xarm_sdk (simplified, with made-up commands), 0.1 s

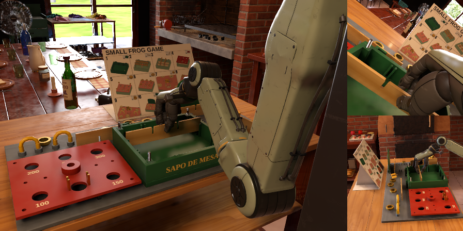R 596 64 93, 14 6 -99, 96 25 15, 1, tips 19 46 148, 31 66 149, 7 66 149, -13 52 67. Base. Camera -282 308 522, 88 -27 -39, -28 -96 3
arm.set_servo_cartesian([596.1, 63.9, 93.2, 171.3, -1.1, 105.0])
arm.set_gripper_position(5)
arm.move_thumb(19.4, 46.1, 147.8)
arm.move_index(30.8, 66.1, 149.5)
arm.move_middle(7.0, 65.8, 148.8)
arm.move_ring(-13.4, 52.1, 66.9)
base.move(0.0, 0.0, 0.0)

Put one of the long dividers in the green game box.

arm.set_servo_cartesian([595.7, 64.0, 77.9, 171.3, -0.7, 105.1])
arm.set_gripper_position(0)
arm.move_thumb(20.7, 64.2, 140.8)
arm.move_index(28.3, 57.5, 146.4)
arm.move_middle(7.0, 58.1, 145.1)
arm.move_ring(-13.4, 52.2, 66.9)
